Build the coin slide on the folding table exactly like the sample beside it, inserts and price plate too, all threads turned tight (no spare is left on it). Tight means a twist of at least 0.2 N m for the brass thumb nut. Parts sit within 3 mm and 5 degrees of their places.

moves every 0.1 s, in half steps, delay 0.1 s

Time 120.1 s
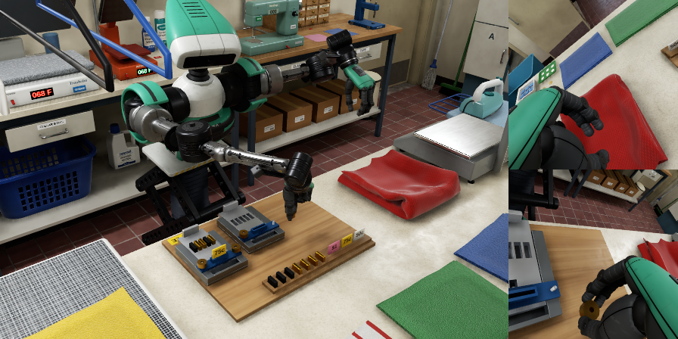C530 R527696530501600499495501600016t515531624i524561626m506563625r490543556l478542551e463653550 L585656614500600500433500575024t515472624i524434625m507434625r490460566l478461560e567652705

R451494528501422502500e479458493
R464504523501444502500e482464494
R474516515501468502500
R486516508501486502500
R494508502501494502500
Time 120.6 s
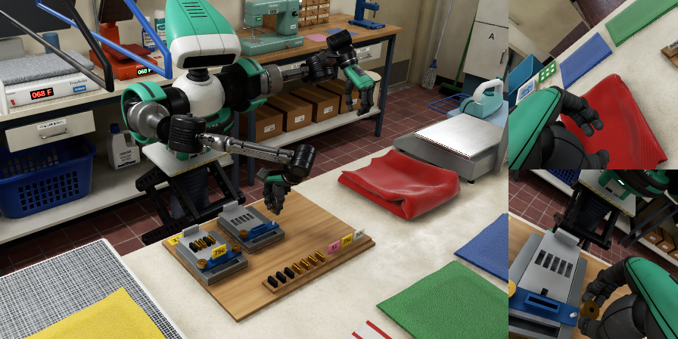C530 R519697535500600499455501589016t515531624i524561626m506563625r490543556l478542551e459647548 L585656614500600500433500575024t515472624i524434625m507434625r490460566l478461560e567652705

hold
hold
R500508500
R499518496
R499522496
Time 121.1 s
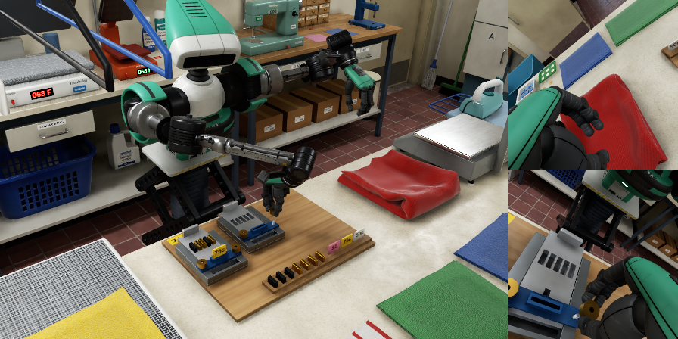C530 R519699535500600500453500588016t515531624i524561626m506563625r490543556l478542551e459649548 L584656614500600500433500575024t515472624i524434625m507434625r490460566l478461560e567652705

R500518497
R501514502
R501510504
R502508506
R501506504t501516495
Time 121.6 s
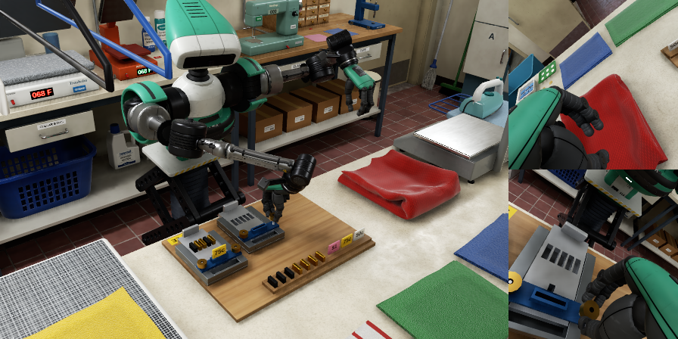C530 R519703535500600500453500588016t515531624i524561626m506563625r490543556l478542551e459650547 L584656614500600500433500575024t515472624i524434625m507434625r490460566l478461560e567652705

R501508504
R498508501
R500510500
R499512498
hold
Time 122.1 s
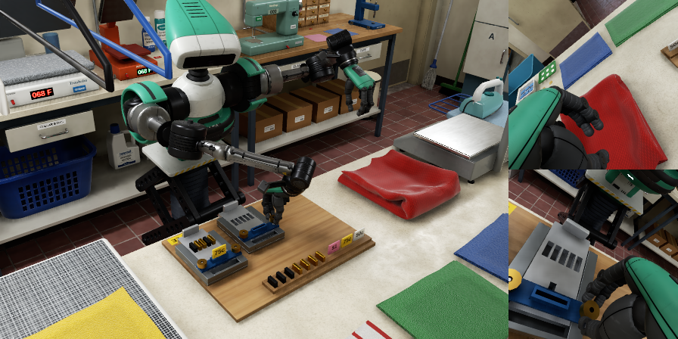C530 R519706535500600500453500588016t515531624i524561626m506563625r490543556l478542551e459652547 L584656614500600500433500575024t515472624i524434625m507434625r490460566l478461560e567652705

hold
hold
R500502500500524500500
R500502500500552500500e455492474
R499502498500580500500
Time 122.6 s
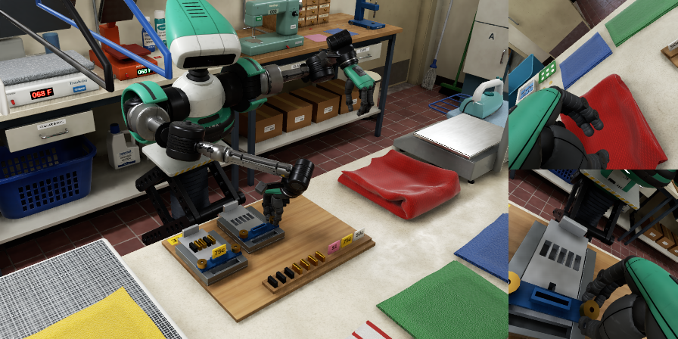C530 R519706535500600500469500595016t515531624i524561625m506563625r490543556l478542551e455651545 L585656614500600500433500575024t515472624i524434625m507434625r490460566l478461560e567652705

R497502500500600500500e399486452
R498502501500612500500
R500502500500614500500e380476467
R500500500499614498500
R500502500499614498500e394460491
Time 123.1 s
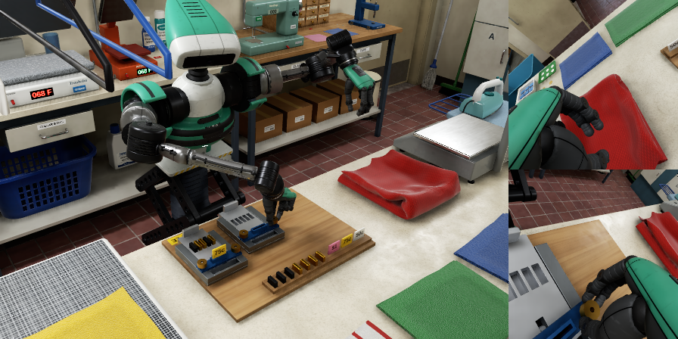C530 R519706535499600499558501582016t515531624i524561625m506563625r490543556l478542551e428646535 L584656614500600500433500575024t515472624i524434625m507434625r490460566l478461560e567651705

R500502500500612497500t501515495
R501502502500608497500e435436515
R501502502500596500500
R501502502500586500500
R503502500500578500500e531392552
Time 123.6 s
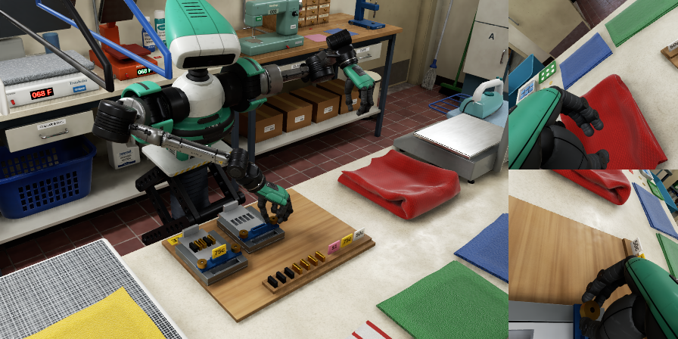C530 R519706536500600500600500507016t514531624i524560625m506563625r490543556l478542551e415630539 L584656614500600500433500575024t515472624i524434625m507434625r490460566l478461560e567652705

R502500499500570500500e540402555
R500500500498562501500t504516496i499493498e535436541
R502502499498560501500e527466525
R500502497500562500500e524484514
R500502497500578500500e525510496
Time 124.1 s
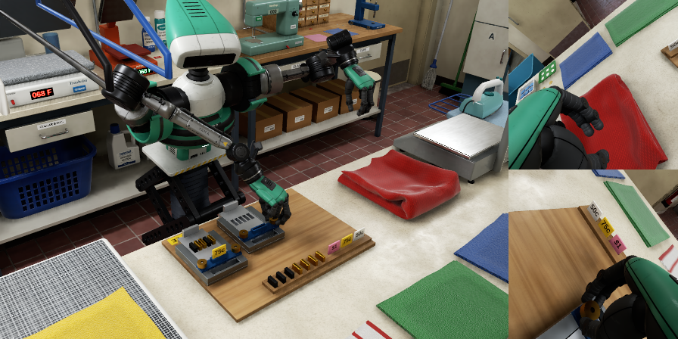C530 R519706536500600500588500453015t514531624i524560625m506563625r490543556l478542551e423615548 L584656614500600500433500575024t515472624i524434625m507434625r490460566l478461560e567652705

R502502499498596501500e532536480
R500500497498608501500e548558470
R500500497500612500500e564558478
R500500497501614502500
R499500498500616503500
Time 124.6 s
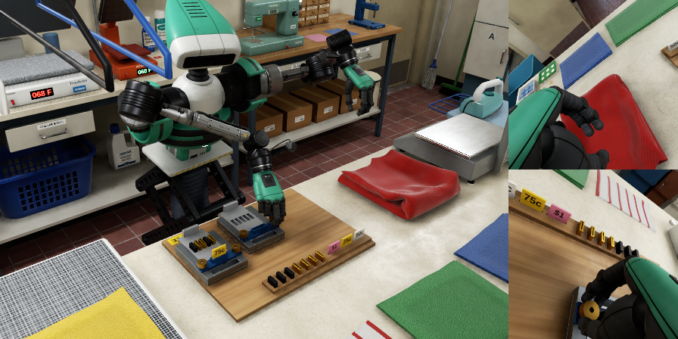C530 R519706536501600500528500404016t515531625i524560625m506563624r490543556l478542551e431623544 L584656614500600500433500575024t515472624i524434625m507434625r490460566l478461560e567652705

R499500498500616503500
R499500498500614503500e587524531
R499500498501608502500
R497500500501602502500
R498500501501582502500
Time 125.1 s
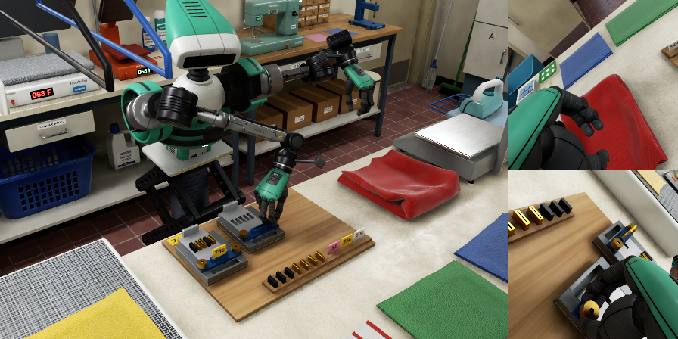C530 R519706536501600500436500423016t514531625i524560625m506563625r490543556l478542551e453630550 L585656614500600500433500575024t515472624i524434625m507434625r490460566l478461560e567652705

R498500501501560502500t503513496i498494498m500495498
R498500501501534502500t501505499i499498499m500498499
R497498500t500499500i500501500m500501500
R498496501t500499500m500501500
R498494501t500499500i500502500m500502500
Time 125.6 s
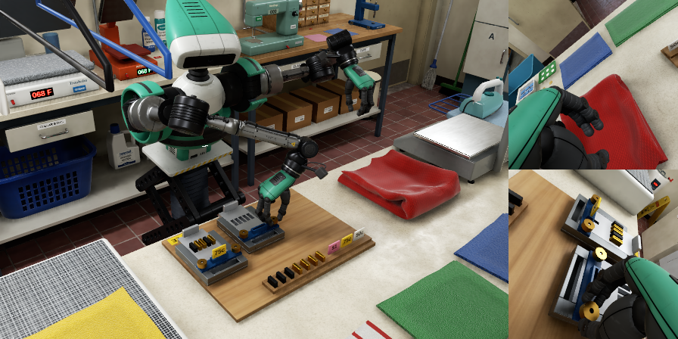C530 R519706535500600500413500451019t514528625i524561625m506564625r490543556l478542551e460636552 L585656614500600500433500575024t515472624i524434625m507434625r490460566l478461560e567652705

R498492501t500499500i500502500m500502500
R498488501t500496500i500505500m500504500r500500501l500500501
R500488500500486500500i500505500r500498504l501498503e492482503
R500488500500468500500t501498499m500501500r500499503l501497503
R500492500500444500500t501500500r500498506l501497504
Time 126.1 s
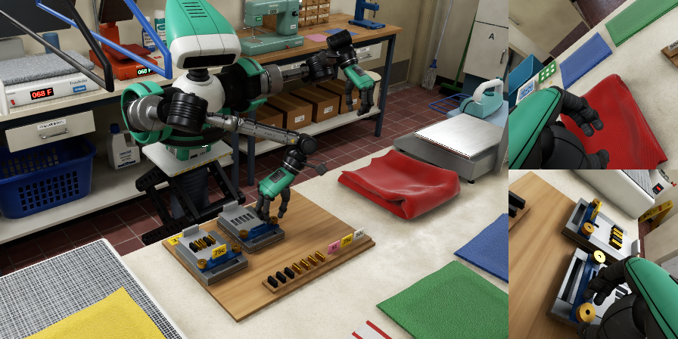C530 R519704536500600500418500443028t514525625i524567625m506568625r490542559l479540554e458633553 L585656614500600500433500575024t515472624i524434625m507434625r490460566l478461560e567652705

R500494500502422499500t501501500r500500504l500500505
R498498501502402499500t500501500m501500501r500500504e437464478
R498498501500392500500r500500502l500501503
R498500501500386500500r500500502e412474472
R498502501502386499500
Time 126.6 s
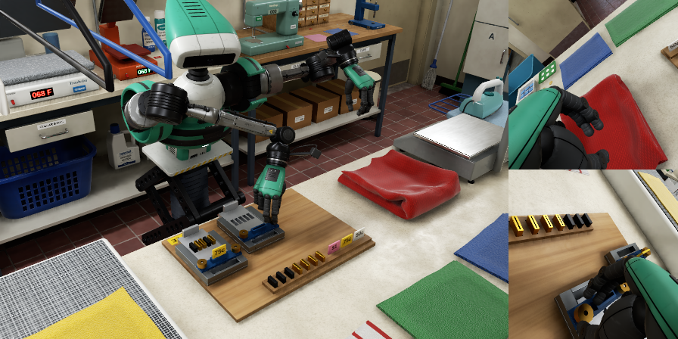C530 R519703536500600500489500401027t515526625i524568625m507568626r490541564l478539559e442625547 L584656614500600500433500575024t515472624i524434625m507434625r490460566l478461560e567652705

R500500500502386499500r500499501e400500469
R500500500502386499500r500499501
R500500500500386497500e401524473
R498502501502386499500
R499500498502396499500
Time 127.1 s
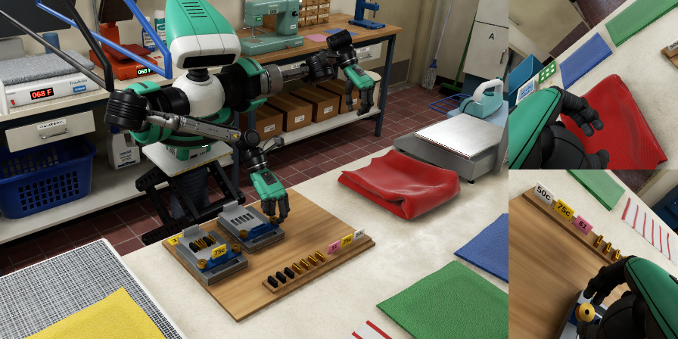C530 R519703536499600500578501438027t515526624i524568625m507568626r490540566l478539560e418629539 L584656614500600500433500575024t515472624i524434625m507434625r490460566l478461560e567652705

R499500498502410499500e453538486
R500498497502418499500
R502498499502418499500e482576476
R500500497502414499500e494594476
R495504496502410499500e515596481
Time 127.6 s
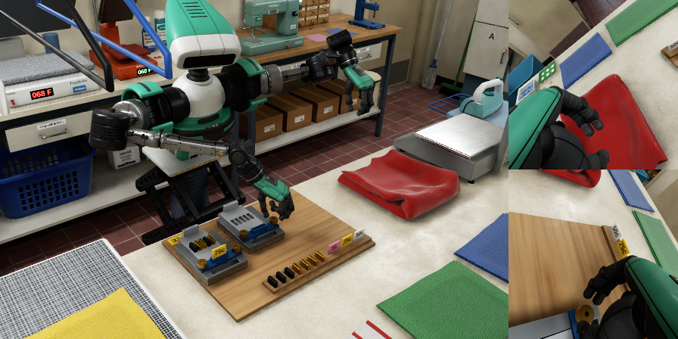C530 R519703536499600500600501509027t515526624i524568625m507568626r490540566l478539560e411645535 L585656614500600500433500575024t515472624i524434625m507434625r490460566l478461560e567652705

R496500498502400499500
R497500500502392499500
R500498500502386499500
R502500499500384500500
R502500499500384500500e620504523
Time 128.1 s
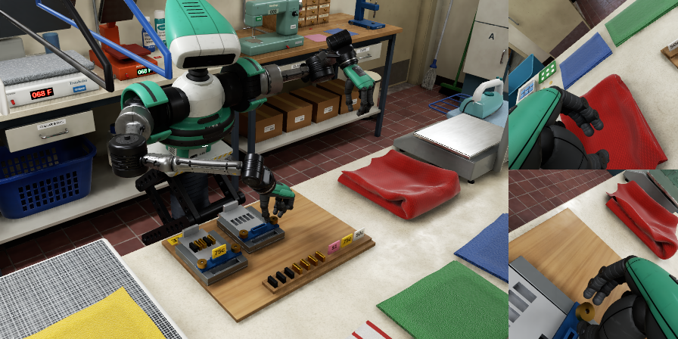C530 R519703535500600500552500585027t515526624i524568625m507568626r490540566l478539560e429657534 L584656614500600500433500575024t515472624i524434625m507434625r490460566l478461560e567652705

R500500500500384500500e624488535
R500498500498384501500
R500498500498392501500
R500498500498408501500e587488549
R500498500497428502500e564466544
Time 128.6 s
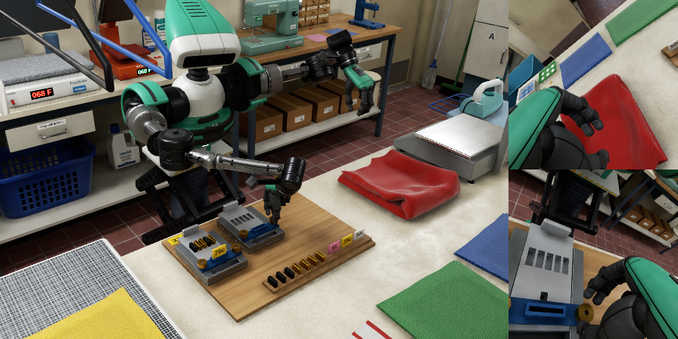C530 R519703536501600502461499592027t515526624i524568625m507568626r490540566l478539560e456655545 L585656614500600500433500575024t515472624i524434625m507434625r490460566l478461560e567652705

R500496497496458501500
hold
hold
R499500498498500501500
hold
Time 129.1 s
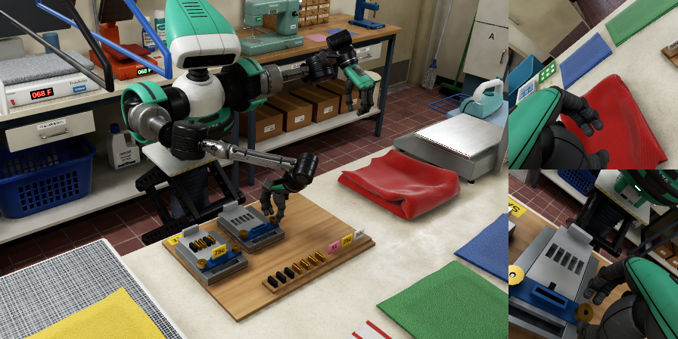C530 R519703536500600500445500583027t515526624i524568625m507568626r490540566l478539560e460652548 L584656613500600500433500575024t515472624i524434625m507434625r490460566l478461560e567652705

R498502501
R497506500
R499512498t500503500i500497500m500496500
R499512498t500505500i500495500m500494500
R500510500t500505500i500494500m500494500
